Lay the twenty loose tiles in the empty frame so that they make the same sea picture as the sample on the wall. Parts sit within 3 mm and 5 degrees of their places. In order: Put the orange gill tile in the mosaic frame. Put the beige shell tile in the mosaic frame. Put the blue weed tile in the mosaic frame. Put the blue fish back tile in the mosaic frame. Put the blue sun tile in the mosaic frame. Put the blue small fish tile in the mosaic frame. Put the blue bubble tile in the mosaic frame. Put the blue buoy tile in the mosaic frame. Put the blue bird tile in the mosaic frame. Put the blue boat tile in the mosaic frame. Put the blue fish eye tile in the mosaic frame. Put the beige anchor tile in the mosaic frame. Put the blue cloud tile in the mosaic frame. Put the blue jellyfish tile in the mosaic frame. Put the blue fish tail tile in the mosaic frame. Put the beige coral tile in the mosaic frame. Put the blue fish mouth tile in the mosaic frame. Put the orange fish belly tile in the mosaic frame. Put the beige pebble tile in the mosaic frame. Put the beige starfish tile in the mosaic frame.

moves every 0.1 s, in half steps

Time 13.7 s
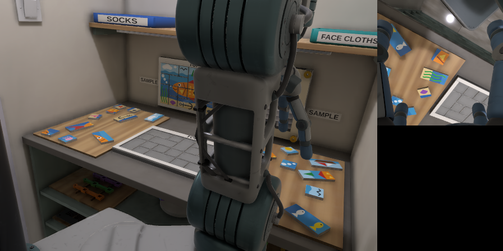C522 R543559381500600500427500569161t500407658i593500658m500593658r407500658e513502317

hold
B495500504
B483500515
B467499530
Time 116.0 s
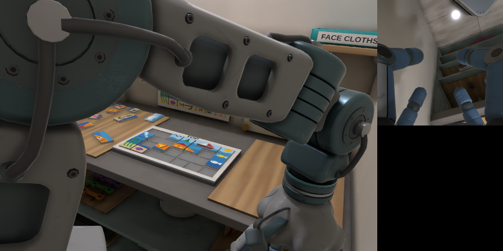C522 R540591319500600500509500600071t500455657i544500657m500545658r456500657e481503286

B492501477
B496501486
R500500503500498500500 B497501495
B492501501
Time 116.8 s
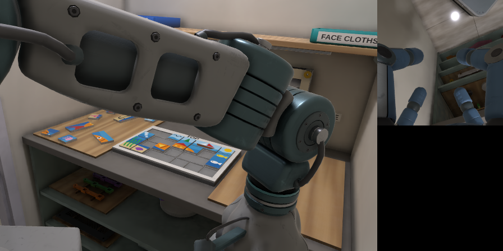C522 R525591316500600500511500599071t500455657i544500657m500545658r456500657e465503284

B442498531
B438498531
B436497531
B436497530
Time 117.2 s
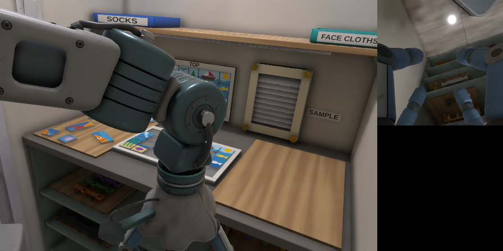C522 R498591322500600500503500600071t500455657i544500657m500545658r456500657e440503286

B438497528
B443497524
B451497521
B460498515
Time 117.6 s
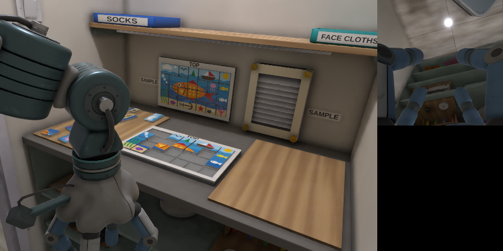C522 R471591327500600500496500600071t500455657i544500657m500545658r456500657e417503286

B470498509
B481498505
B493498502
B499498504
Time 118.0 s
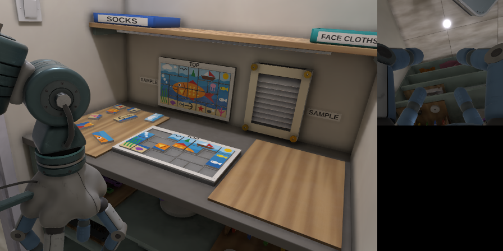C522 R462591327500600500493500600071t500455657i544500657m500545658r456500657e408503285

B501498514
B500498527
B500498538
R501500502 B500498546
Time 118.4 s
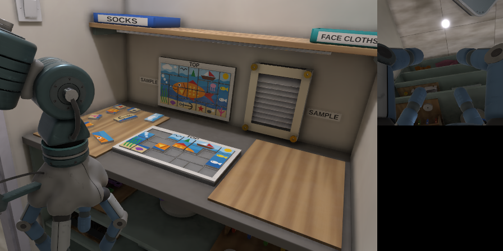C522 R460591335500600500486500599071t500455657i544500657m500545658r456500657e410503289

B500498554
B500498562
R498500501 B500498568
B500498572
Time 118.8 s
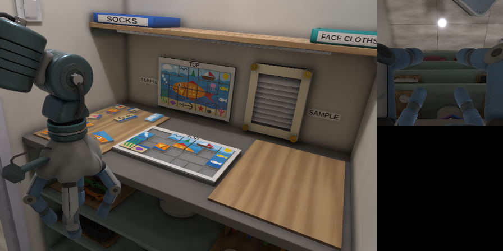C522 R452591354500600500468500595071t500455657i544500657m500545658r456500657e411503300

R498500501 B500498576
B501498578
B501498579
B501498579
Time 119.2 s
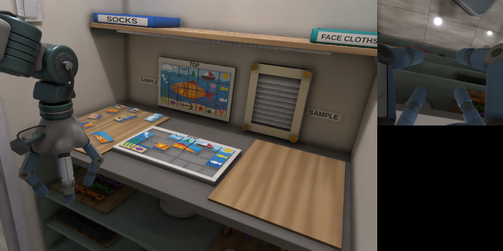C522 R437591376500600500447500585071t500455657i544500657m500545658r456500657e410503314

B501498577
B501498573
B501498568
B501498562
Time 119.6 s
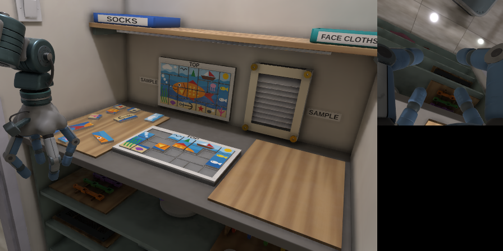C522 R418591393500600500429500571071t500455657i544500657m500545658r456500657e405503326

B501498555
B501498546
R502500499 B501498537
B502498528
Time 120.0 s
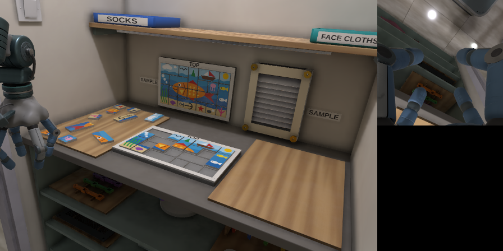C522 R404591402500600500420500560071t500455657i544500657m500545658r456500657e401503333

B501498518
B501498509
R502498499 B506498501
B515498498
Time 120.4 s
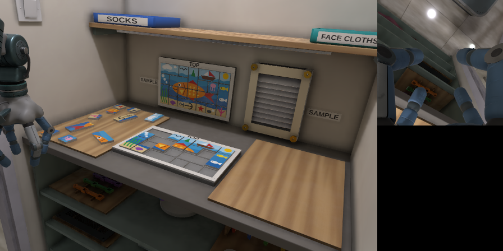C522 R401591403500600500418500557071t500455657i544500657m500545658r456500657e401503335

B526498503
B536498510
B545499513
B553500513
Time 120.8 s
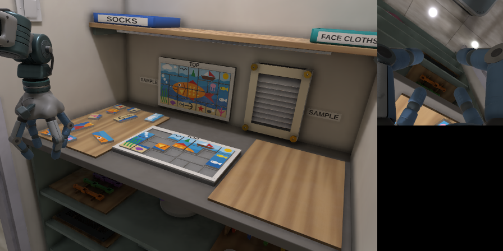C522 R410591416500600500419500559071t500455657i544500657m500545658r456500657e408503348

B559500512
B562501510
B565501509
B565501508
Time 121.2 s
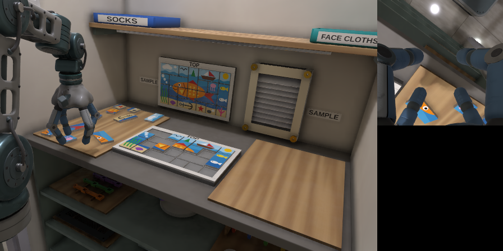C522 R422591441500600500419500558071t500455657i544500657m500545658r456500657e420503372

B564502506
B560502506
B554502504
B547502502
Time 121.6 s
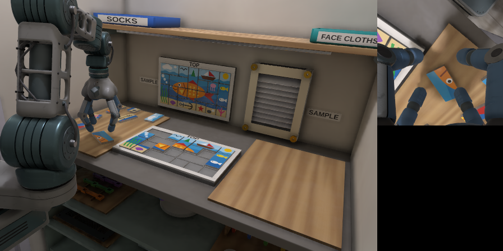C522 R433591465500600500418500558071t500455657i544500657m500545658r456500657e432503396

B539502501
R499500498 B529502500
B518502499
hold
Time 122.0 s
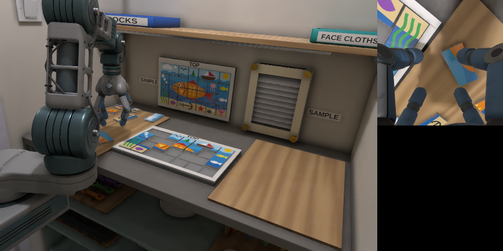C522 R438591478500600500418500557071t500455657i544500657m500545658r456500657e437503409

hold
hold
hold
hold
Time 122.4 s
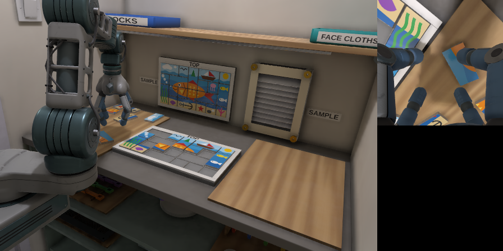C522 R438591477500600500418500558071t500455657i544500657m500545658r456500657e437503409

hold
R496512501500496500500t500494500i507500500m500506500r493500500 B500500500
R488524504500488500500t500493500m500507500
R473540508500470500500m500506500
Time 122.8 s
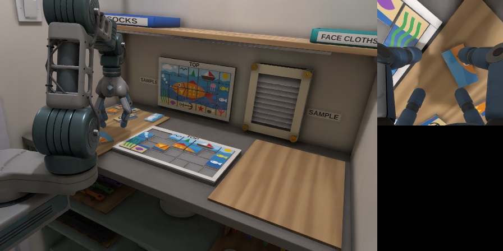C522 R437593477500600500416500555078t500451657i548500657m500548658r452500657e437503410

R460550511500454500500
R453544514500446500500
R453528514500448500500
R465520510501462502500
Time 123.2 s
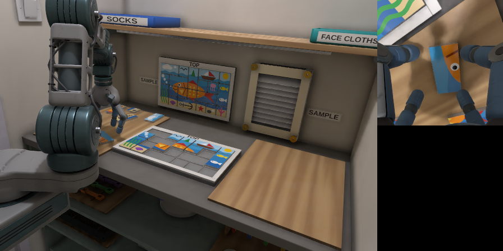C522 R428602480500600499402500522083t500449657i551500657m500551657r449500657e435505416

R481516505501478502500
hold
hold
R500500500
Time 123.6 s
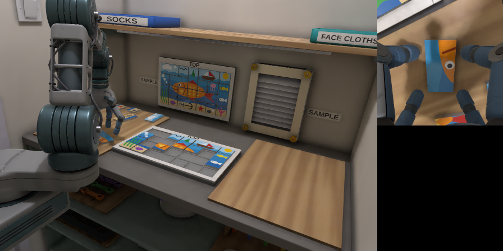C522 R426604481500600500401500512084t500449657i551500657m500551657r449500657e434505417

hold
hold
R500508500
R500518500
R500520500
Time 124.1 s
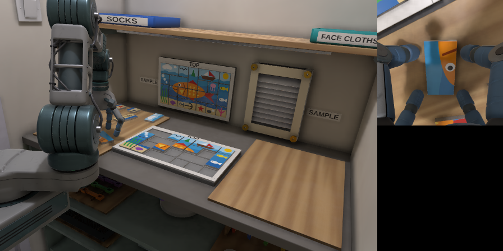C522 R426606481500600500401500512084t500449657i551500657m500551657r449500657e434506418

R500518500t500505500i496500500m500495500r505500500
R500512500
R500510500t500505500i496500500m500495500
Rt500505500i496500500m500495500r505500500
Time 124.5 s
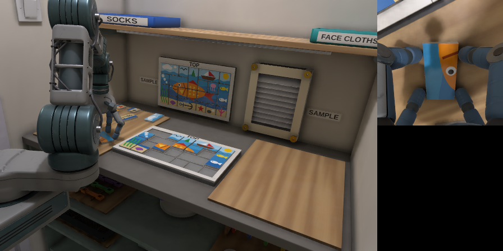C522 R426609481500600500401500513074t500454657i547500657m500547658r454500657e434506420

Rt500505500i496500500m500495500r505500500
Rt500505500i496500500m500495500
Rt500501500i499500500m500499500r501500500
Rt500506498i490500498m500489497r510500498
Rt500512496i480500495m500480494r519500494
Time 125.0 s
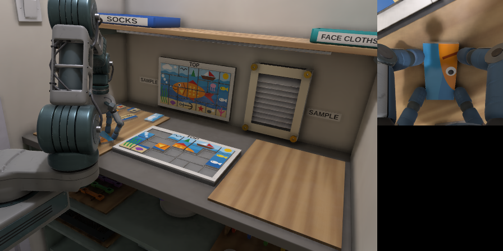C522 R426609481500600500401500513066t500458657i544500657m500543657r457500657e434506420

R500498500t500516495i474500492m500474491r526500491
R500498500t500512496i479500493m500479493r521500493
R500502500t500511497i483500494m500482494r518500494
R500498500i481500494m500481494r520500494
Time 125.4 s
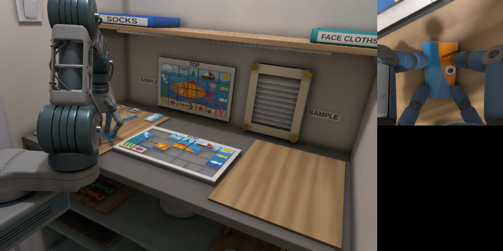C522 R426608481500600500401500513055t500463655i538500656m500537656r462500656e434506419

R500496500t500512497i480500494m500479493r521500493
R500492500t500513496i479500493r522500492
R500488500
R503480500
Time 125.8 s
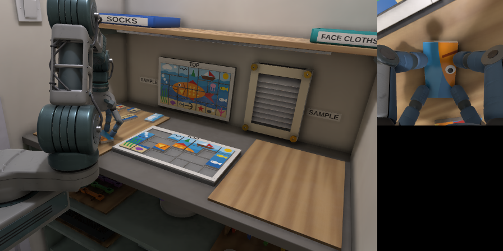C522 R426606481500600500401500513055t500463656i538500656m500537656r462500656e434506419

R507470499502498499500
R523466500500494500500
R546474497500488500500
R576486497500482500500
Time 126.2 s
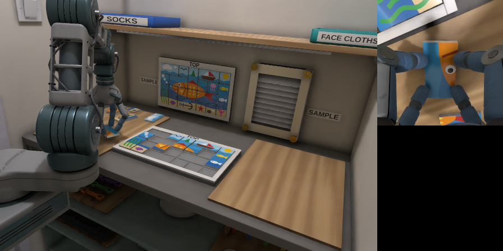C522 R433601481500600500400500506055t500463656i538500656m500537656r462500656e435505415

R602496494500478500500
R621500492499476498500
R631500492499476498500
R631500492500476500500
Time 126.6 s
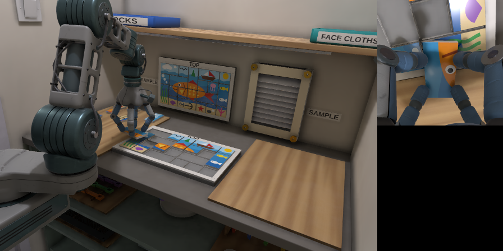C522 R458600479500600500401500489055t500463656i538500656m500537656r462500656e442506415

R628504491500476500500e545522506
R612508494502476499500
R589510494502478499500
R559508497500484497500
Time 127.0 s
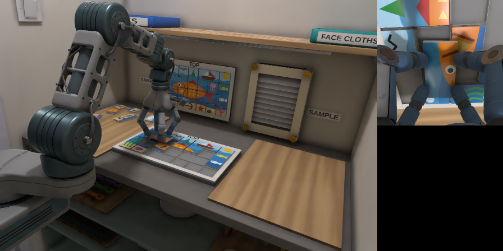C522 R480602478499600500404499473055t500463656i538500656m500537656r462500656e451510417

R533506500500492497500
R513502500
hold
R500500500500500500500
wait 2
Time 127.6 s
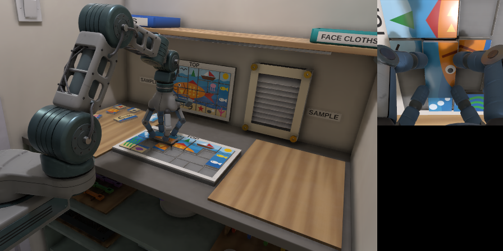C522 R483603478500600500404500471055t500463656i538500656m500537656r462500656e453511418

R498504501500498500500
R498510501500496500500
R498512501
R500512500r521500492
